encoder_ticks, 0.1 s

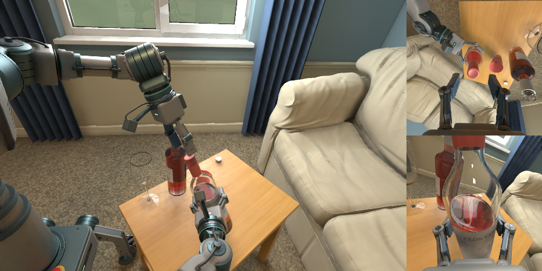R joints 70 28 -78 71 -35 41 -117, 595 27 649, 7 96 -27, 93 3 36, 72. L joints 92 28 -66 116 67 -99 -65, 521 43 833, 35 -15 -92, -52 79 -32, 60. Torso joints 162. Camera 517 -371 1174, 10 80 -59, 99 -10 4
2842,2371,1159,2859,1653,2512,721,72,3097,2369,1295,3373,2813,920,1313,60,162

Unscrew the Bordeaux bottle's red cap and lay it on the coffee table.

2843,2374,1158,2864,1651,2508,722,62,3093,2370,1294,3375,2808,925,1313,60,162
